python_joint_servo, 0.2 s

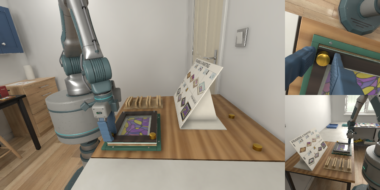R joints 49 32 123 8 29 -57, 321 -313 51, 0 10 -100, -2 100 10, 33. Torso joints 154. Base. Camera 520 -758 352, -13 94 -32, 99 11 -8
arm.servo_j([0.860, 0.561, 2.150, 0.138, 0.504, -1.000])
arm.gripper.move(0.033)
torso.move(0.154)
base.move(0.000, 0.000, 0.000)

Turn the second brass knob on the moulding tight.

arm.servo_j([0.851, 0.570, 2.133, 0.037, 0.545, -1.412])
